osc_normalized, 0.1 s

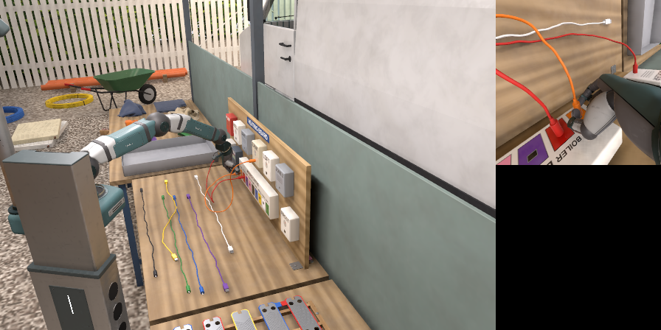R 684 -402 114, -6 -66 -75, 69 52 -51, 3, tips 18 33 107, 18 58 108, 7 45 62. Base. Camera -1081 -852 964, 89 20 -40, 20 -98 -4

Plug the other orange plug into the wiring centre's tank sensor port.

[0.002, -0.011, 0.000, 0.000, 0.000, 0.000, 1.00, 0.000, 0.000, 0.000, 0.000, 0.000, 0.000, 0.000, 0.000, 0.000, 0.000, 0.000, 0.000]
